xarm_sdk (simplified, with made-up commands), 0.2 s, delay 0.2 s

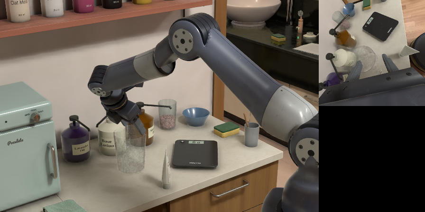R 571 -374 171, -21 -53 -82, -86 50 -11, 62. Camera 176 1042 827, 20 -91 -37, -98 -21 -2
arm.set_servo_cartesian([570.7, -373.8, 171.2, -172.5, -34.2, -124.7])
arm.set_gripper_position(476)

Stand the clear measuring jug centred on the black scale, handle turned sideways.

arm.set_servo_cartesian([568.6, -378.6, 150.7, -176.5, -34.8, -121.6])
